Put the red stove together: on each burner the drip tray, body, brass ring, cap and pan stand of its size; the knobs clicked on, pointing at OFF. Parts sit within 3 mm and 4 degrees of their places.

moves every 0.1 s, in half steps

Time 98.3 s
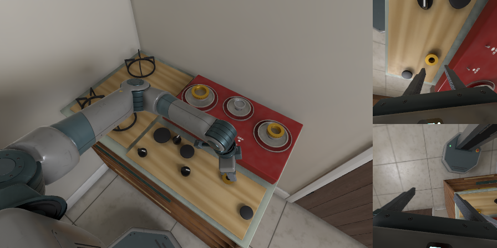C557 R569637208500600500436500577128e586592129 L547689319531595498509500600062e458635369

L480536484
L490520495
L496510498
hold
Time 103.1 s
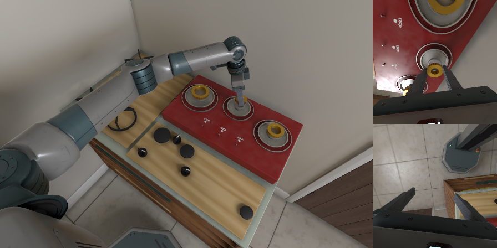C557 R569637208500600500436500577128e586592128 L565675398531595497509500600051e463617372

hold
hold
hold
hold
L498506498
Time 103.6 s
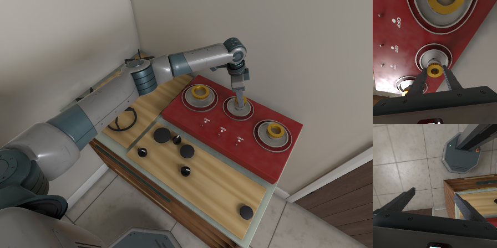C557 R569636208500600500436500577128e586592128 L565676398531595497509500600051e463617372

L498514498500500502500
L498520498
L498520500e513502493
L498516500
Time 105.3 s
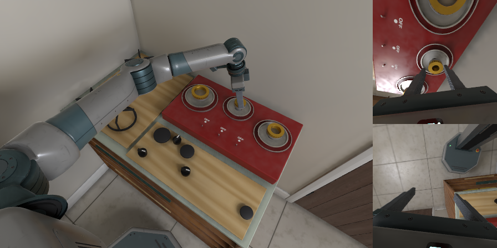C557 R569637208500600500436500577128e586592128 L564674397530595497509500600060e463617372

L430448444
L407482426498500500514e400510535
L394514416
L389524412
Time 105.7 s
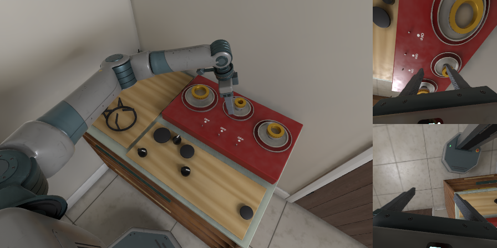C557 R569636208500600500436500577128e586592128 L549671384531595498509499600074e446617378

L389528410
L389528410
L389528410
L389528410
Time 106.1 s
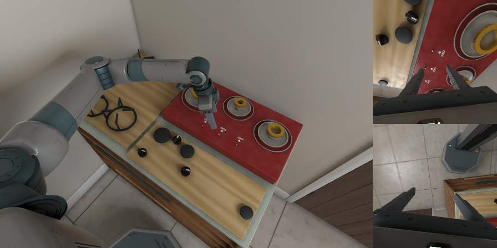C557 R569636208500600500436500577128e586592129 L530675369531595498509500600074e428621381

L391528410e409508502
L391530410
L395538412
L402548417500500500500
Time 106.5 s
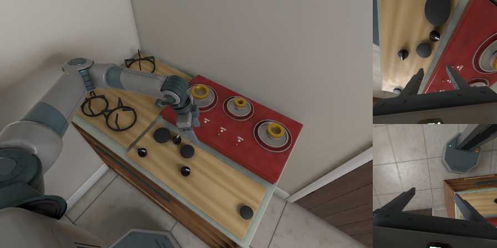C557 R569636208500600500436500577128e586592129 L512681354531595498509500600074e412623380

L426558438
L452562461
L478552482
L491534493
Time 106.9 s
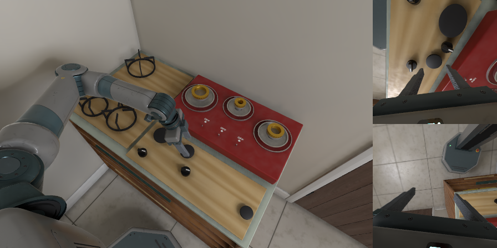C557 R569636208500600500436500577128e586592129 L504691347531595498509499600074e404627379

L496516498
hold
hold
hold
hold
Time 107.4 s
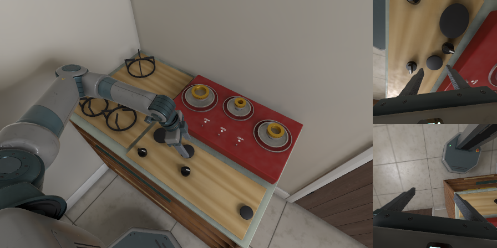C557 R569636208500600500436500577128e586592129 L504692347531595498509500600074e404628378

L498510500
L498520500
L498538500
L498546498
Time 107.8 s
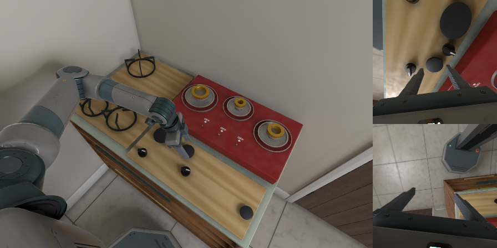C557 R569636208500600500436500577128e586592129 L504697347531595498509500600074e404629378

L498544498
L498534498
L498520500
hold
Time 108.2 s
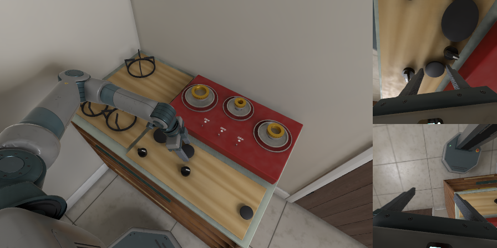C557 R569636208500600500436500577128e586592129 L504703347531595498509500600074e403632377

hold
hold
L498498500498500500476
hold
hold
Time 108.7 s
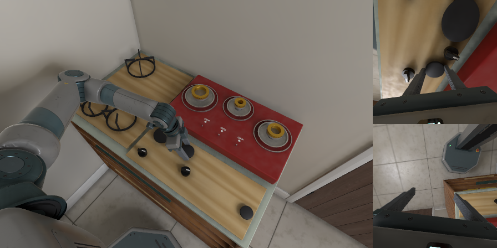C557 R569636208500600500436500577128e586592129 L504703347531595497509500600063e403632377

hold
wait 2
L500484500
L504464500
L518432502
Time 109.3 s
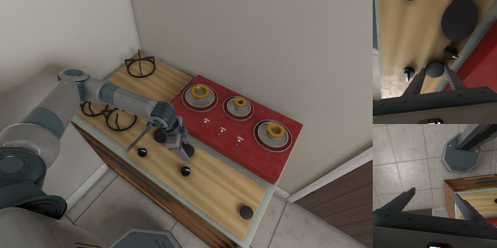C557 R569636208500600500436500577128e586592129 L504702347531595497509501600063e403632377

L536408502
L562402507e573466516
L586408509
L603426513
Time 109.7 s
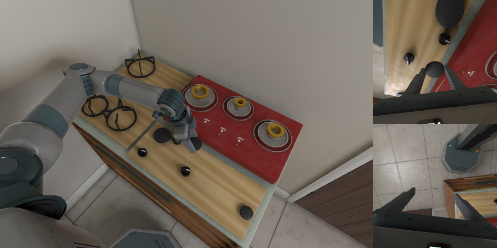C557 R569636208500600500436500577128e586592129 L512687348531595497509500600063e413627380

L615442514
L623458515
L627466516502500498500
L627472516
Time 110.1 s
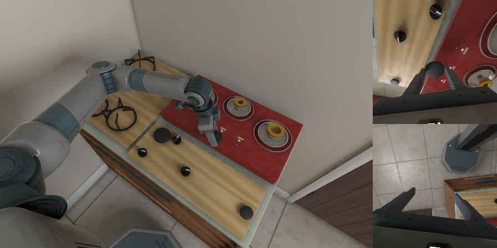C557 R569636208500600499436500577128e586592129 L535678352530595496509501600063e434625379

L627472516
L627474518
L627474518
L627474518e617474460
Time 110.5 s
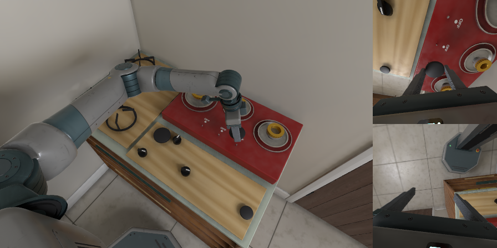C557 R569636208500600500436500577128e586592129 L557674355530595497509501600063e454623374

L629474518e616468454
L627474518
L627476518
L621484517
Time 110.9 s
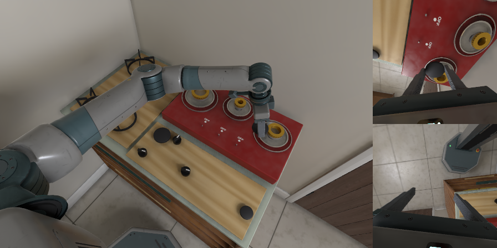C557 R569636208500600500436500577128e586592129 L579670357530595496509501600063e475617366

L611496516
L581508513
L549518509
L521518508
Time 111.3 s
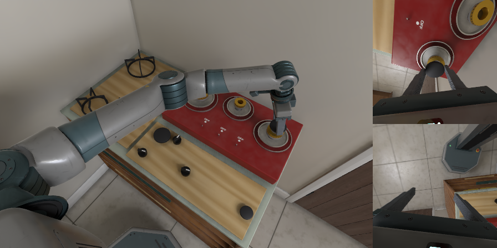C557 R570637208500600500436500577128e586592129 L596670359530595497509501600063e490614355

L505514507
hold
L498502500
hold
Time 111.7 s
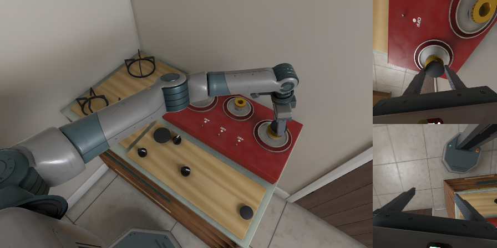C557 R569636208500600500436500577128e586592129 L597673360531595497509500600063e491615353

hold
hold
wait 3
L494496499
hold
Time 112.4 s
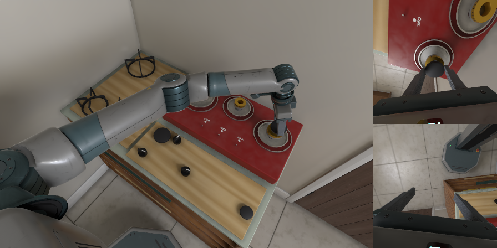C557 R569637208500600500436500577128e586592129 L597673360531595497509500600063e491615353

hold
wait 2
L494504501
L494512501500500502500
L494520501
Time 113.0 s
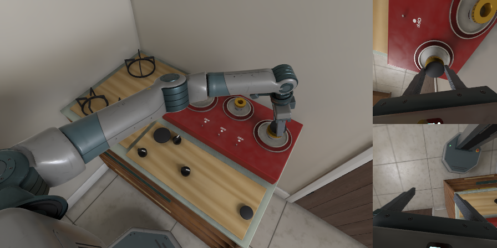C557 R569637208500600500436500577128e586592129 L596674360530595497509500600063e491615354

L496520500
L496514500
L496508500
hold
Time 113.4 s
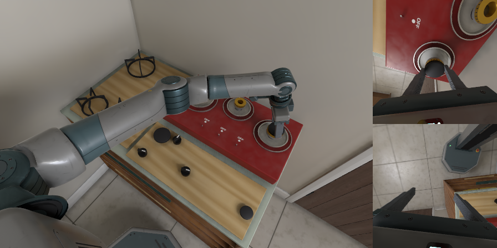C557 R569637208500600500436500577128e586592129 L596677360530595497509500600063e491617353

hold
L496500500500500500510
L496500500500500500509
hold
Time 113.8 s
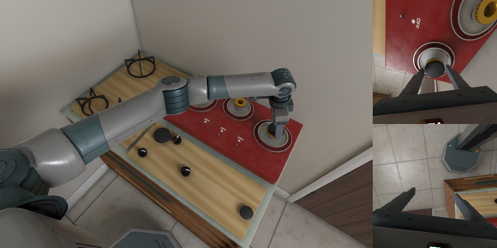C557 R569637208500600500436500577128e586592129 L596677360530595497509500600072e491617353

hold
L496494500
L496480500
L494462495
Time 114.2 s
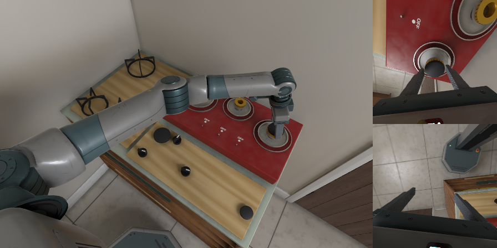C557 R569637208500600500436500577128e586592129 L596676360530595497509500600072e491617353

L485442474
L470436446e479478524
L455462415
L443498395500500500486
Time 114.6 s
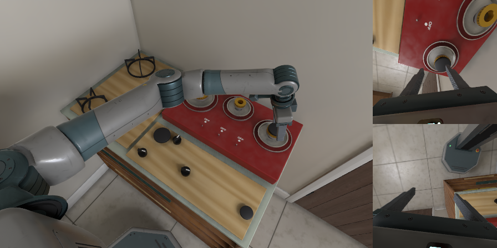C557 R569636208500600500436500577128e586592129 L591668350530595498509499600067e487614357

L438528383
L437538379
L437542377
L435542376e484544498
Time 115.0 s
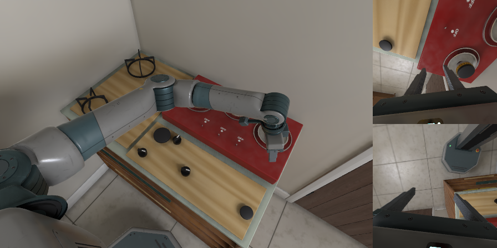C557 R569637208500600500436500577128e586592129 L581674330530595498509499600058e482621359

L435542376498502500500e491542493
L435540378e495540489
L435542378
L437540379498500500500
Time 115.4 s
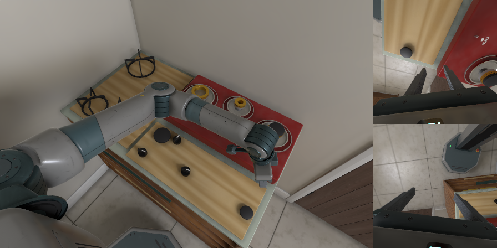C557 R569637208500600500436500577128e586592129 L571681309531595498509499600058e480629358

L437540379
L440540381
L446538400
L458534421
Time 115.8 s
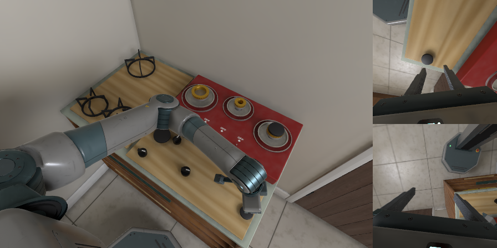C557 R569637208500600500436500577128e586592129 L561688289531595498509500600058e482637352

L473528453
L484520476
L493512491
L496504498
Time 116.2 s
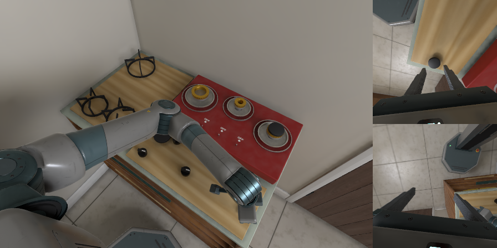C557 R569637208500600500436500577128e586592129 L559692285531595497509500600058e483641350

hold
hold
L498508500
L496520498
L496538498
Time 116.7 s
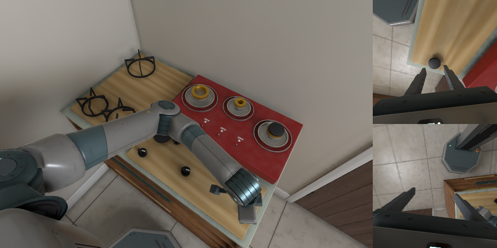C557 R569637208500600500436500577128e586592129 L559693284531595497509500600058e483642349

L496546498
L496544500e490518497
L498534502
L498520502
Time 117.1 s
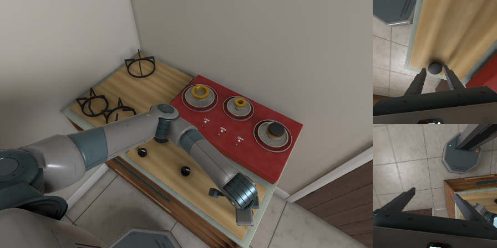C557 R569637208500600500436500577128e586592129 L559701284531595497509500600058e481645349

hold
hold
hold
L496498500500500500476
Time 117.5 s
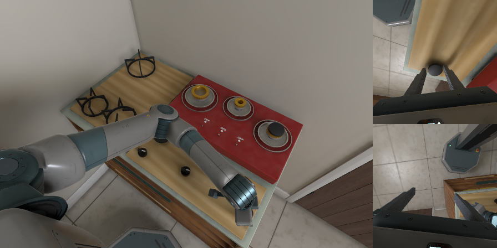C557 R569637208500600500436500577128e586592129 L559702284531595497509500600058e481646348

hold
hold
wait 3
L498482504
L499462510
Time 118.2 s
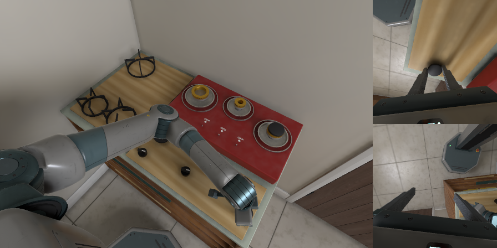C557 R569637208500600500436500577128e586592129 L559702284530595497509500600047e481646349

L500436534500496498500
L502420561500494498500
L504420591500492500500
L504430611500492500500
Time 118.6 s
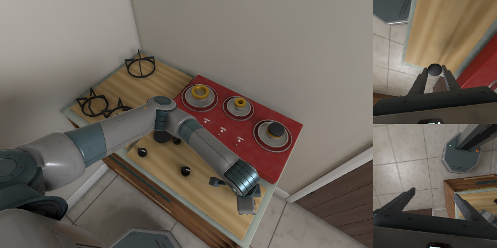C557 R569637208500600500436500577128e586592129 L559690293531595498506500600047e479639354

L505442623500492500500
L506452629500492500500
L506462631500492500500
L506466633500490500500
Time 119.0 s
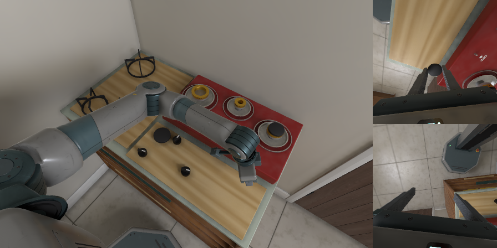C557 R569636208500600500436500577128e586592129 L561682315531595499502500600047e471631363

L506470635502490498500e454464539
L506472635502490498500
L506472635502492498500
L504472635500492500500
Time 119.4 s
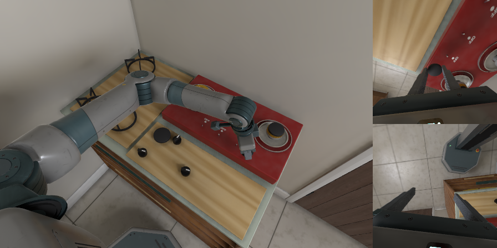C557 R569636208500600500436500577128e586592129 L562677338531595501496500600047e463626370

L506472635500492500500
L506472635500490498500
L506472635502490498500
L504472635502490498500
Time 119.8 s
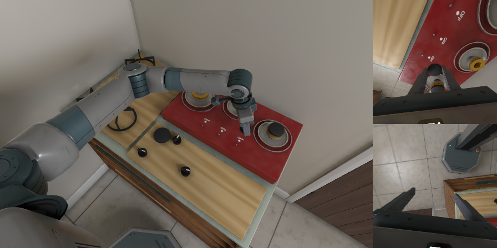C557 R569637208500600500436500577128e586592128 L563673362531595502491500600047e459621373

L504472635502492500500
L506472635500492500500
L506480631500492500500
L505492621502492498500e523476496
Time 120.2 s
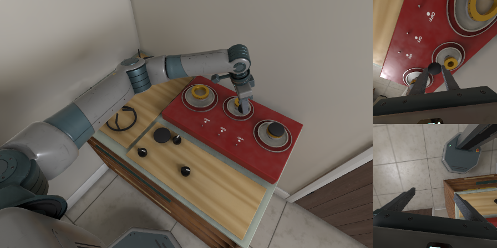C557 R569636208500600500436500577128e586592128 L564669385530595503486501599034e460616374

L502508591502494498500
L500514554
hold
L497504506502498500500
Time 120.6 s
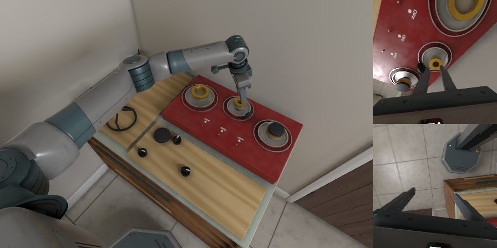C557 R569636208500600500436500577128e586592128 L565671397531595504484501599034e462615373

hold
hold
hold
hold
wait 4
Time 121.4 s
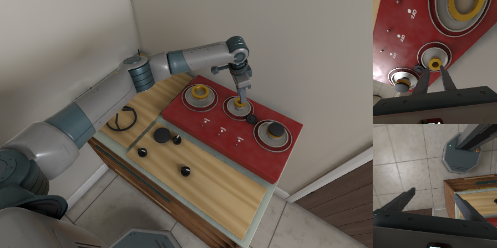C557 R569636208500600500436500577128e586592129 L565671397530595505483500599034e462615373

L503496492500510496524
L512496485501520492500
L519496476503532488500
L525498471503538486500
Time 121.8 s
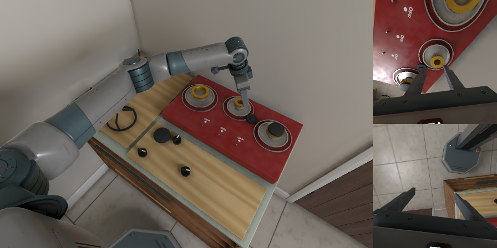C557 R569636208500600500436500577128e586592129 L567670395535594502496499600058e461616373

L526498467504542484500
L528496465502544482500
L528496465500546482500
L528496463498546482500
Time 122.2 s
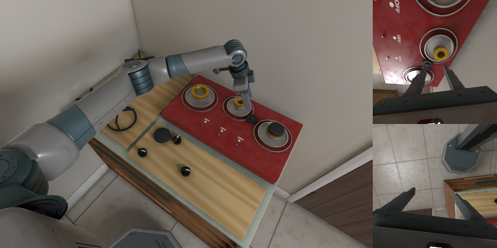C557 R569636208500600500436500577128e586592129 L573670389543590493522497597058e461619373

L526500463498544482500
L524504462498544482500
L522508464496544483500
L520514466494544483500
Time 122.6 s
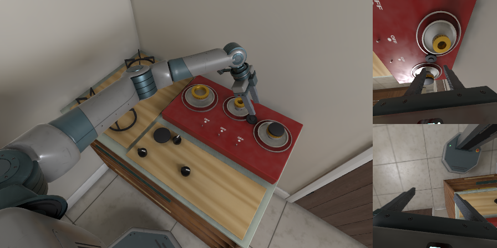C557 R569636208500600500436500577128e586592129 L577671383548585479547495588058e463622371

L515520471494542483500
L510524479494538485500
L503520486495528489500
L501516492
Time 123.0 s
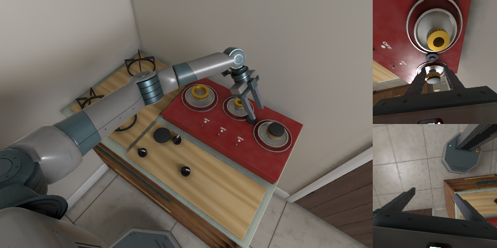C557 R569637208500600500436500577128e586592129 L579675379549580465564494577058e468625367

L498510498
L496504500
hold
hold
hold
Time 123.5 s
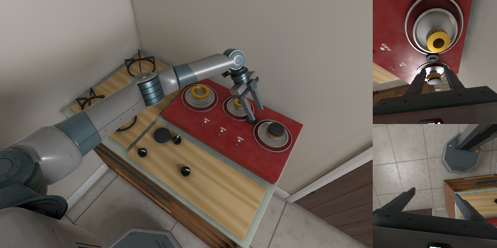C557 R569636208500600500436500577128e586592128 L579677379549580465565494576058e469626367

L496510500
L494522499
L494540499
L496546500502500500500
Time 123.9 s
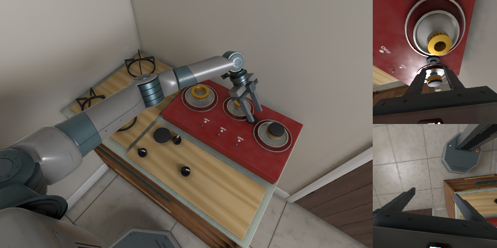C557 R569636208500600500436500577128e586592128 L579680379549580465565494576058e469628366

L496544500
L496534498
L496518500
L498506500500500500500
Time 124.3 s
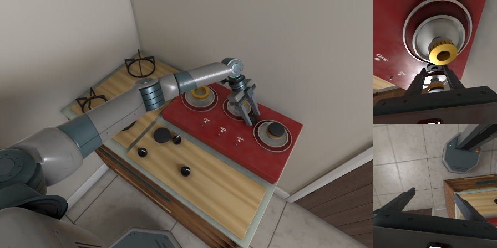C557 R569637208500600500436500577128e586592129 L579687379549580465565494576058e469631365

hold
hold
hold
L496498500500500500476
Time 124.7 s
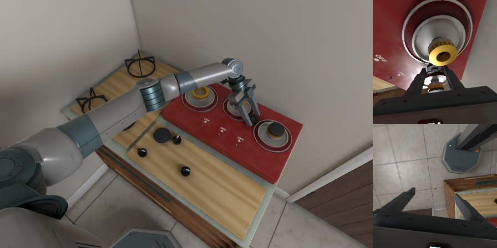C557 R569637208500600500436500577128e586592129 L579687379549580465565494576058e470631365

hold
hold
hold
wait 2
L496486500e506486503
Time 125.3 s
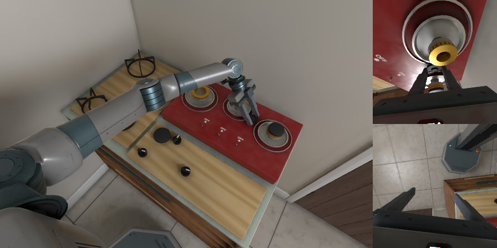C557 R569637208500600500436500577128e586592128 L579687379548580465565494576047e470631365

L496476500502500500500
L496468502507500507500
L492468499514500516500
L486468497521498526500
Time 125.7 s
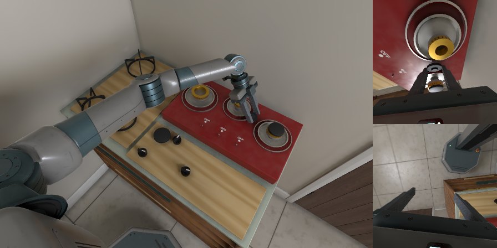C557 R569636208500600500436500577128e586592128 L578683379544585470565493576047e470627366

L481470492525498531500
L475476487527498533500
L470484481528498535500
L466494478528498535500
